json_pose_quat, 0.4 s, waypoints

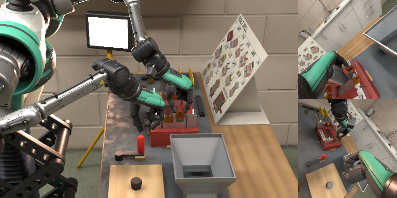R 415 -270 203, 0 0 -100, 82 57 0, 18, tips 15 31 124, 23 63 125, 6 64 125, -10 40 66, -21 39 60. L 528 -73 137, 3 0 -100, -100 6 -3, 7, tips 16 -31 124, 16 -62 126, 7 -45 63, -10 -43 56, -22 -42 51. Base. Camera 385 -1299 858, 3 87 -49, 100 -4 0
{"right": {"position": [0.415, -0.270, 0.203], "rotation": [0.002, -0.466, -0.885, 0.000], "gripper": 0.018, "thumb": [0.015, 0.031, 0.124], "index": [0.023, 0.063, 0.125], "middle": [0.006, 0.064, 0.125], "ring": [-0.010, 0.040, 0.066], "little": [-0.021, 0.039, 0.060]}, "left": {"position": [0.528, -0.073, 0.137], "rotation": [0.011, -0.687, 0.727, -0.010], "gripper": 0.007, "thumb": [0.016, -0.031, 0.124], "index": [0.016, -0.062, 0.126], "middle": [0.007, -0.045, 0.063], "ring": [-0.010, -0.043, 0.056], "little": [-0.022, -0.042, 0.051]}, "base": [0.000, 0.000, 0.000]}

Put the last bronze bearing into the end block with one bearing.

{"right": {"little": [-0.022, 0.039, 0.060]}, "left": {"position": [0.527, -0.073, 0.135], "gripper": 0.000, "thumb": [0.017, -0.051, 0.117], "index": [0.019, -0.042, 0.118], "little": [-0.021, -0.041, 0.051]}}
